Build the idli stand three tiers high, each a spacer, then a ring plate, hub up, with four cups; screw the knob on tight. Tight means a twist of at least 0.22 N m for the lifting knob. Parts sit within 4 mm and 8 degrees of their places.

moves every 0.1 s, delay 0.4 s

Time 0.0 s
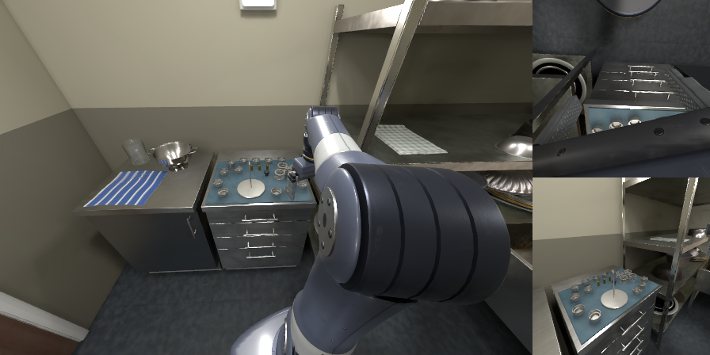C538 R530597356500600501407500463110e521529273

hold
B503501498
B512503492
B523506484
B534509476
B544512470
B552513465
B557514461
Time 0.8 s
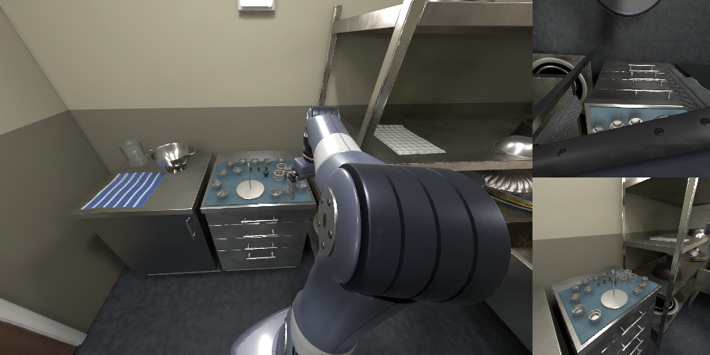C537 R530597357500600501407500463110e521529272

B561515458
B562515457
B561515457
R501500500 B559515459
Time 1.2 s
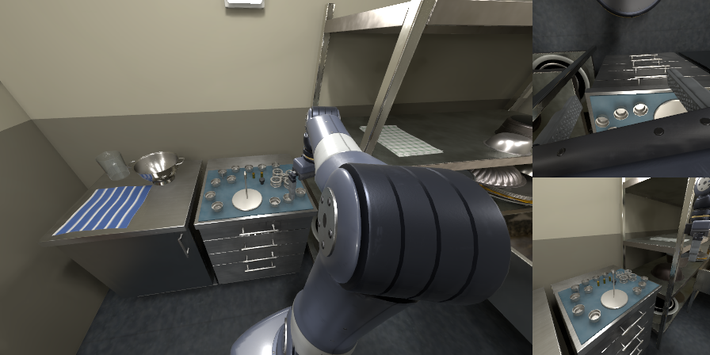C537 R530597356500600501407500463110e521529273

B553514464
B546512468
B537509474
B526507482
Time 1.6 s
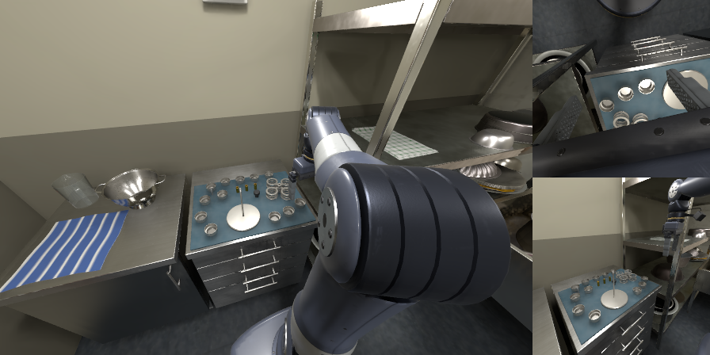C538 R530597356500600501407500463110e521529273

B514504490
hold
hold
hold
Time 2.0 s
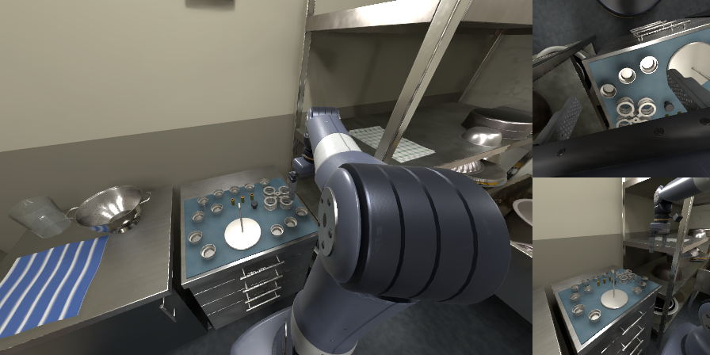C538 R530597356500600500407500463110e522529272

hold
R491507506499503500500
R480514512497508499497
R470520518494517498500
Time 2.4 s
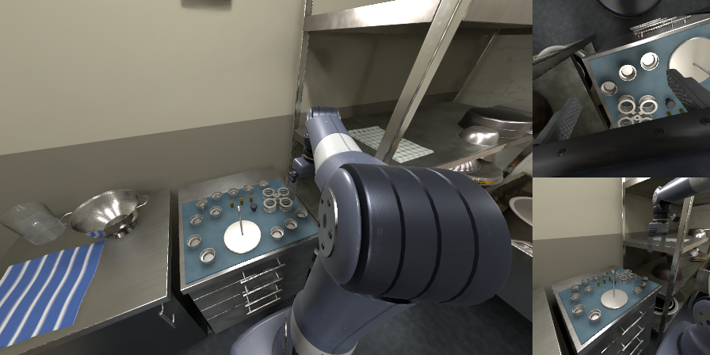C537 R530597356500600501407500463110e521529273

R464522522491525498483
R461522524489528499500
R462521523489529500481
R462519521489530501500
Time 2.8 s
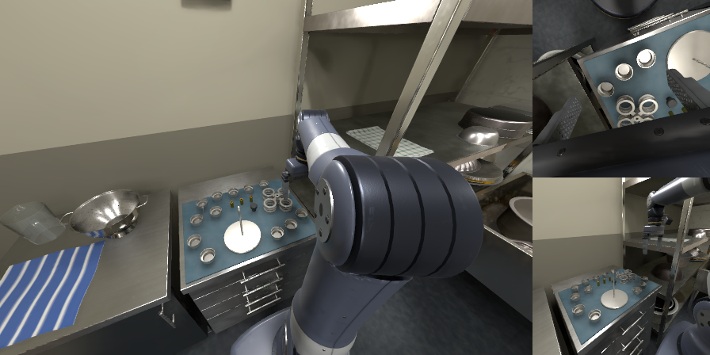C537 R524601360501600497404500471107e521529277

R462518521490530503483
R462517521490530504500
R463516521490530505484
R463516521491530507500
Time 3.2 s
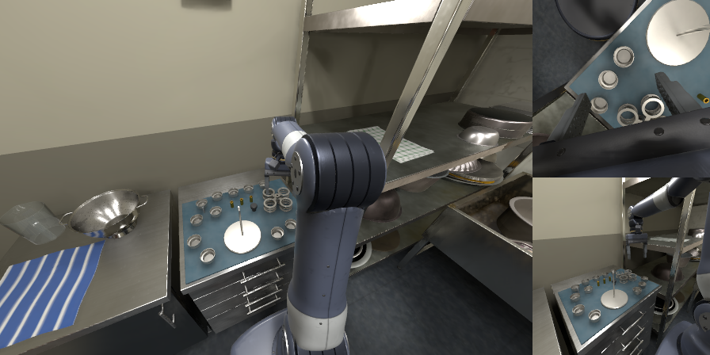C538 R505611371497598479402501519079e517535302

R463517522492531508483
R464516522493530509500
R462517523493530510483
R463518524495530510500
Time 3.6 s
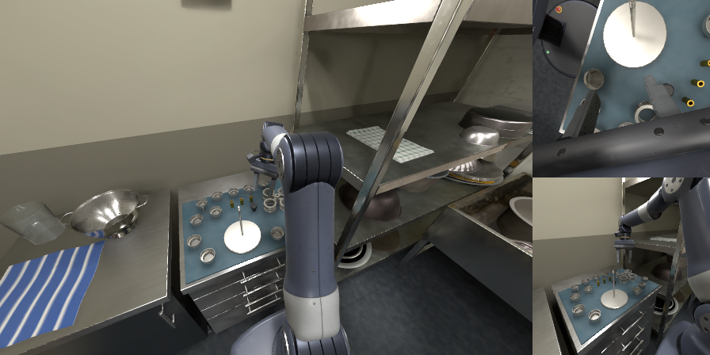C538 R488619380478593470421501561054e514543318

R462521526496531511500
R463524526497531512500
R465528526499530511500
R470533523500529511500
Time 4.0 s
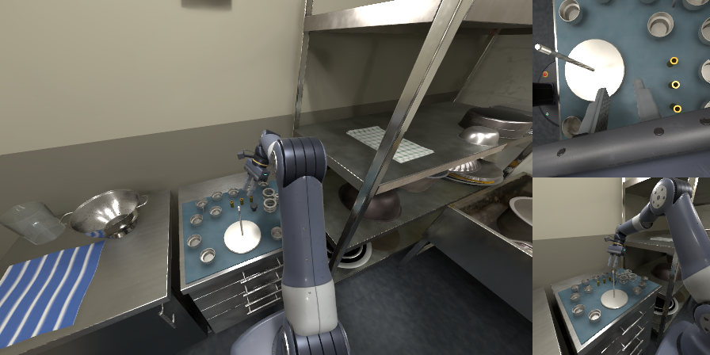C538 R474626389456586474450501586028e512548325

R477536519501526510500
R487531512501517506500
R496521505502508503500
R501510501
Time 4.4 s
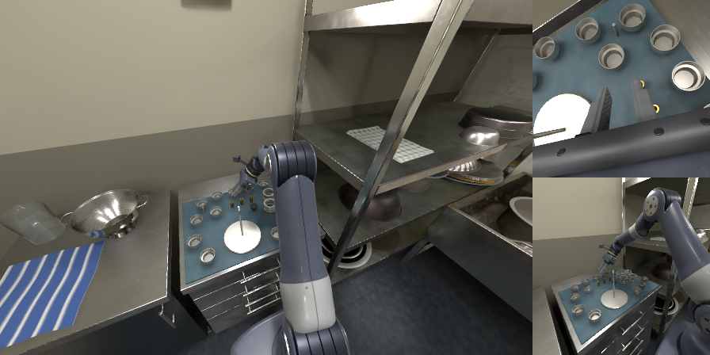C538 R456640402434575498497501600028e509554332

hold
R501499500
hold
hold
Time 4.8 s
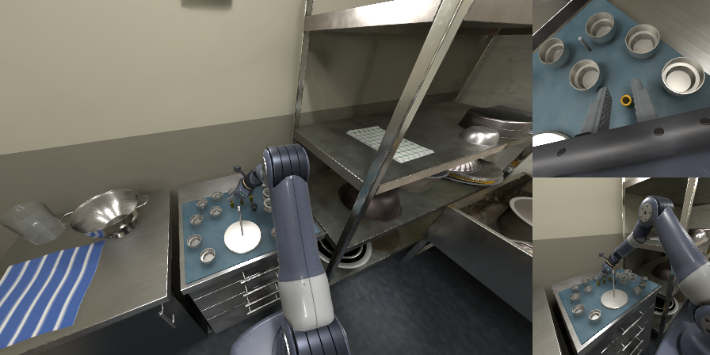C538 R452651405430571509514500599028e507557335

hold
R501498498
hold
R501498499
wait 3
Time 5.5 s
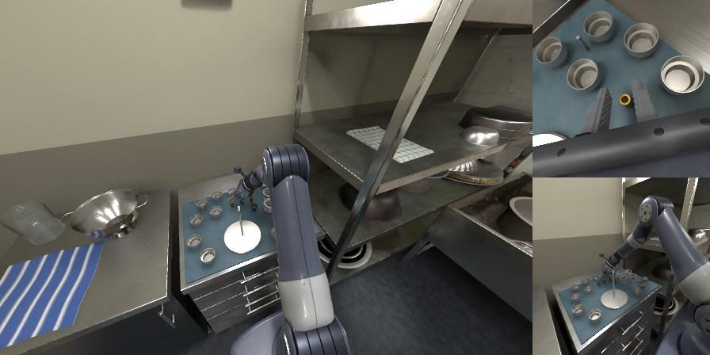C538 R452650405430571510514500599028e508557334

R501510499
R501520499500500500497
R501523499
R502518500
R501510499
R501502499
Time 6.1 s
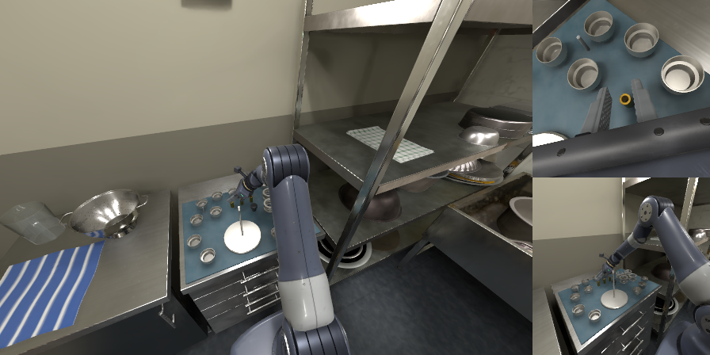C538 R452653405430571510514500599028e507559336

hold
R501499499500500500483
hold
hold
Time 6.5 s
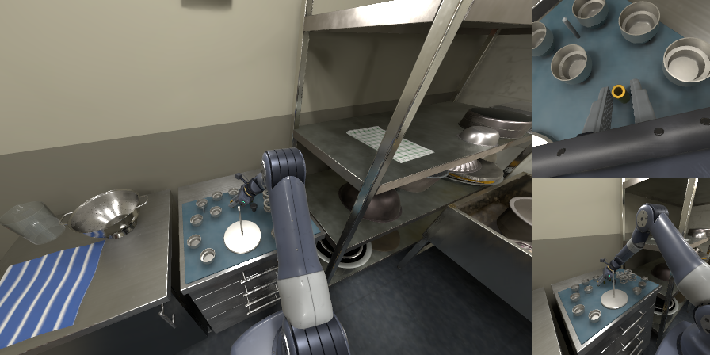C538 R453660405430571510514500599025e507561338

hold
hold
hold
R500485499
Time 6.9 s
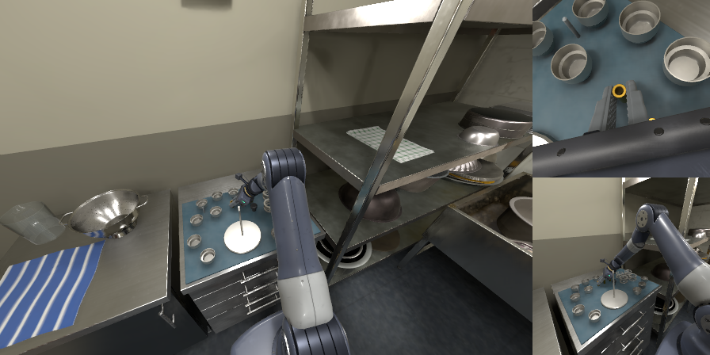C538 R453660405430571510514500599014e507561338

R500470499
R502456496500502500500
R504449492500504500500
R506449484500505500500
R509451476500506500500
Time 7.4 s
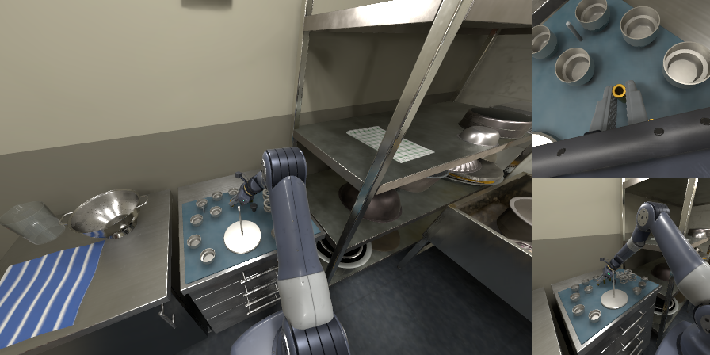C538 R453654405430571510514500599014e507558336

R511457469500507500500
R513461463500508500500
R514466460499507500500
R515470458499507500500
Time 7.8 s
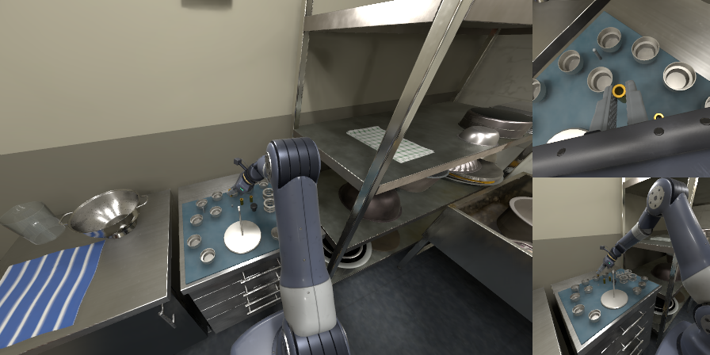C538 R455632399431571515522500598014e511545320

R516473457500507500500
R515478458500506500500
R512487467
R507497479499501499500
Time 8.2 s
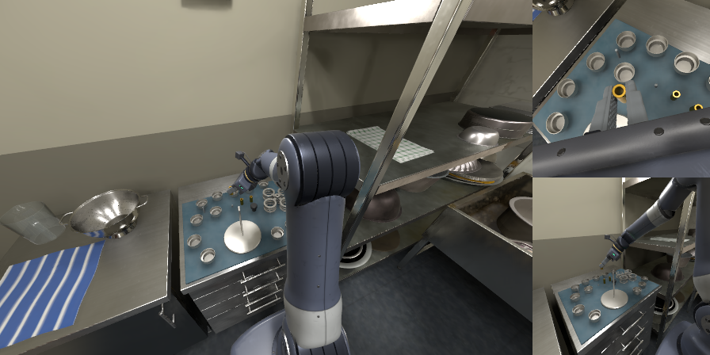C538 R461617382433570523533500594014e516533297

R504501490
R501500497500500500500
hold
hold
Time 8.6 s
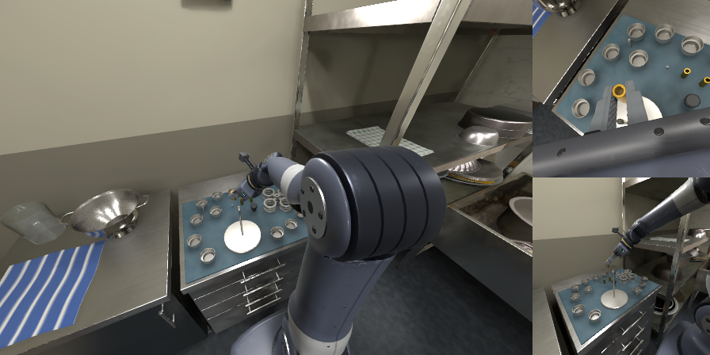C537 R466611368435571527539500592014e519530279

hold
hold
R501500500
hold
hold
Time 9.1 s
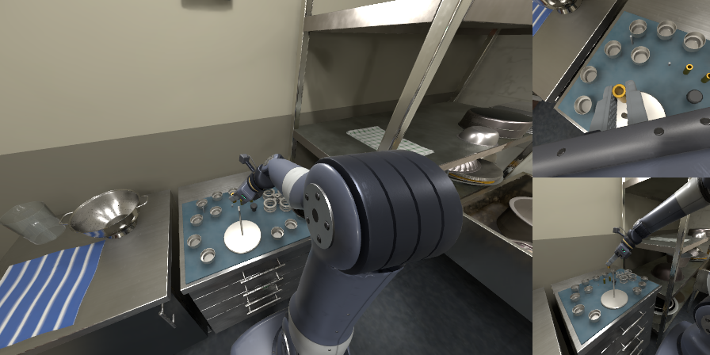C538 R466611367435571527539500592014e519530278

R500500500
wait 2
R505501495
R510502491
R511501489
R508501491
R504504495498500497500
R501505499498500495500
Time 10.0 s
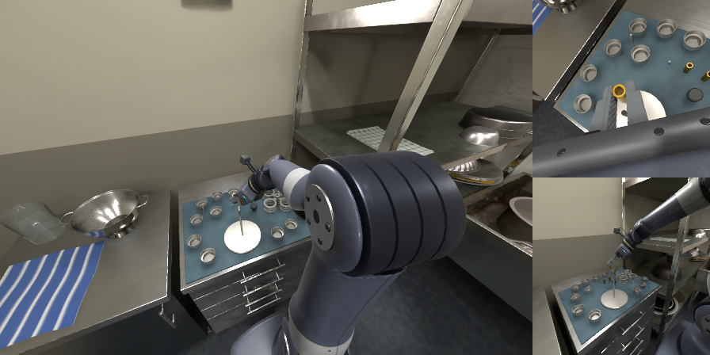C538 R468612365435571527539500592014e520529276

R500507501499500496500
R501508500
R500510500
R499510501
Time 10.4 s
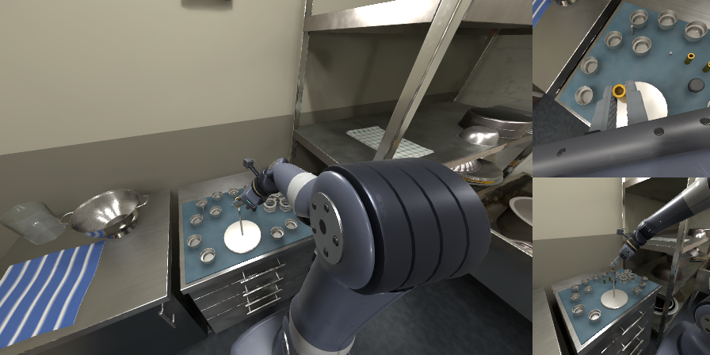C538 R470613363438574526539500592014e520529275

R499510501
R499510500
hold
hold
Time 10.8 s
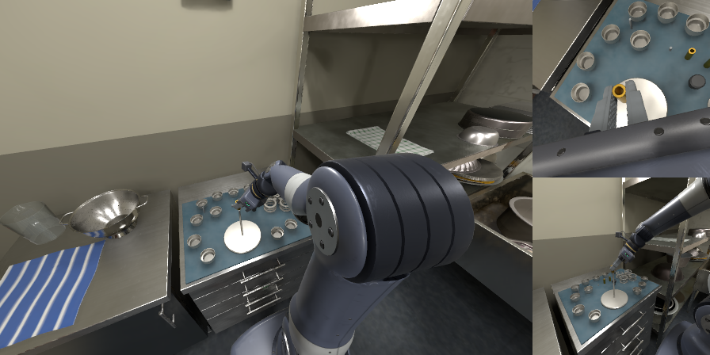C537 R470618363439575526539500592014e520530277

hold
R500509500501500503500
R501519499502500506500
R501532500
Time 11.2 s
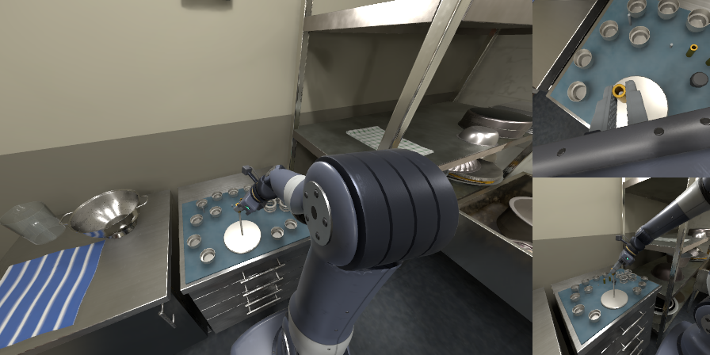C537 R470620363439575526539500592014e519530279

R501540500
R500543500
R501544499
R501541499
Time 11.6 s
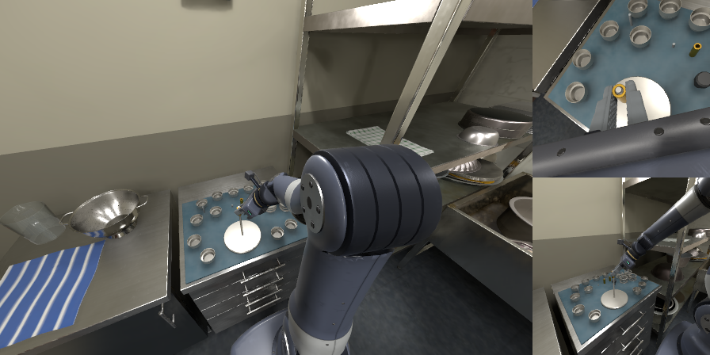C537 R470628363435571527539500592014e519530285

R500537500
R500527499
R501518499
R501509499
